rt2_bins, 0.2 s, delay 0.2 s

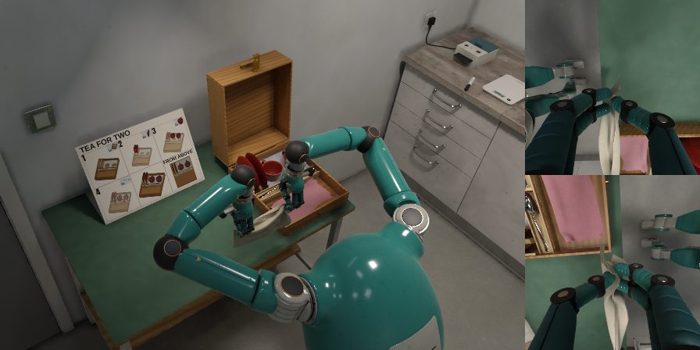R 413 -31 193, 1 0 -100, -100 0 -1, 0, tips 0 -5 141, 12 10 146, -12 9 145. L 412 166 188, 1 1 -100, 100 -3 1, 0, tips 0 6 142, 12 -10 145, -12 -9 145. Base. Camera -436 742 1446, 57 -43 -70, -57 -82 5

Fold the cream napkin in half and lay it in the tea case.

0 113 110 128 128 128 128 255 128 128 128 128 128 128 128 128 128 114 110 128 129 127 129 255 128 128 128 128 128 128 128 128 128 128 128 128
